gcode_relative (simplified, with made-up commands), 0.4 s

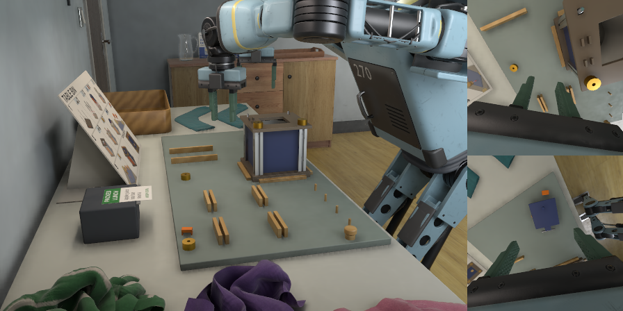R 355 -312 197, 1 0 -100, -96 29 -1, 98. L 527 34 183, -1 0 -100, -84 53 1, 39. Base. Camera 705 1114 449, -17 -93 -32, -98 19 -2

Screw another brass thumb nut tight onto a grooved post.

T2 G91 G1 X58.0 Y-9.0 Z-56.7 A0.1 B0.2 C42.6 S39.2
